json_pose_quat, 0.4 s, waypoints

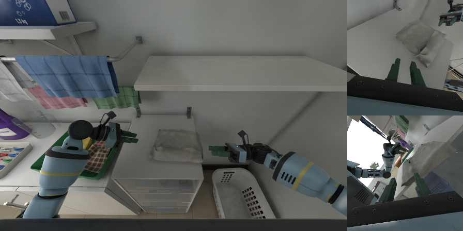R 432 -180 917, 8 100 -3, 78 -8 -61, 46. L 482 187 944, 28 -73 -63, -90 -42 9, 26. Base. Head 0 43. Camera 151 0 1399, 73 0 -68, 0 -100 0
{"right": {"position": [0.432, -0.180, 0.917], "rotation": [0.614, -0.656, -0.289, -0.330], "gripper": 0.046}, "left": {"position": [0.482, 0.187, 0.944], "rotation": [0.264, 0.770, -0.471, 0.340], "gripper": 0.026}, "base": [0.000, 0.000, 0.000], "head": [0.001, 0.749]}

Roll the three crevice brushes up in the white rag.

{"right": {"position": [0.425, -0.178, 0.916], "rotation": [0.573, -0.615, -0.361, -0.404], "gripper": 0.050}, "left": {"position": [0.485, 0.191, 0.945], "rotation": [0.248, 0.771, -0.475, 0.343], "gripper": 0.029}, "head": [-0.002, 0.748]}
